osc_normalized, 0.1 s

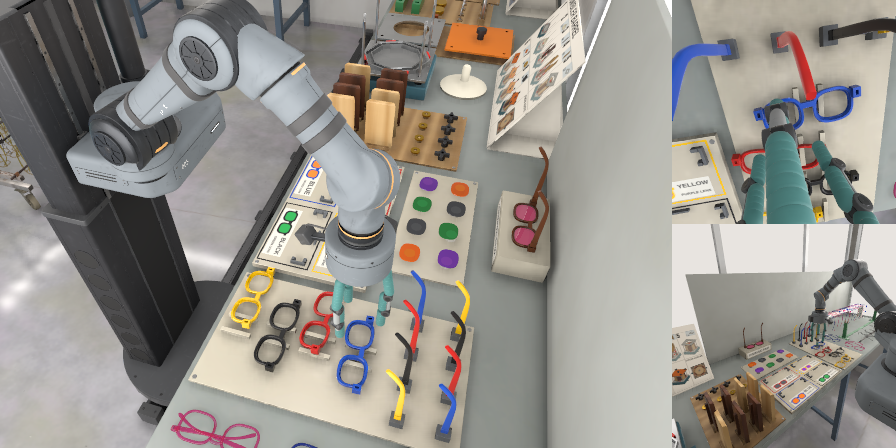R 557 -205 67, 0 -1 -100, 57 -82 1, 67. Camera 657 -666 768, -20 67 -72, 96 28 0

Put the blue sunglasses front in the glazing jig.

[0.002, -0.001, -0.034, 0.000, 0.000, 0.000, -0.05]
